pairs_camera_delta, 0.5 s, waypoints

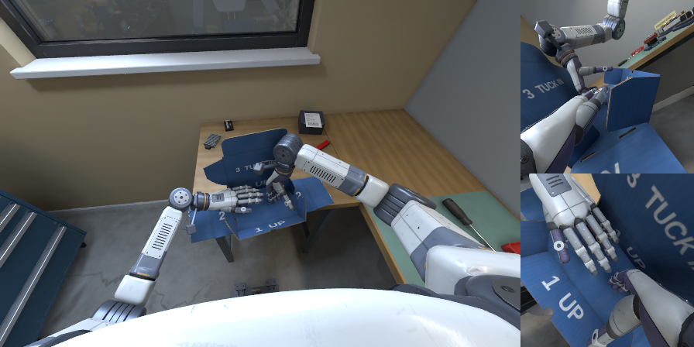R 73 109 666, 28 93 22, -47 -7 88, 96, tips 15 -12 123, 21 103 125, 4 100 126, -13 99 123, -27 101 104. L -72 145 698, 46 50 73, -85 48 22, 30, tips 56 -104 74, 27 -144 96, 5 -154 102, -18 -144 98, -40 -122 86. Base. Head -7 52. Camera 1503, 0 -62 -79

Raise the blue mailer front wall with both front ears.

R: position x=+2 y=+9 z=+6 rotation rx=-1.7 ry=+0.0 rz=-0.4 thumb thumb_x=+0 thumb_y=+1 thumb_z=+0 index index_x=+0 index_y=+4 index_z=-2 middle middle_x=+0 middle_y=+14 middle_z=-2 ring ring_x=+1 ring_y=+15 ring_z=-4 little little_x=-1 little_y=+3 little_z=-2 | L: position x=+12 y=+16 z=-74 rotation rx=-0.7 ry=-7.4 rz=-4.3 grip=-1 thumb thumb_x=+0 thumb_y=+0 thumb_z=+0 index index_x=+0 index_y=+0 index_z=+0 middle middle_x=-1 middle_y=+0 middle_z=+0 ring ring_x=+0 ring_y=+0 ring_z=+0 little little_x=+1 little_y=+0 little_z=+0 | base forward=+0 left=+0 turn_left=+0.0
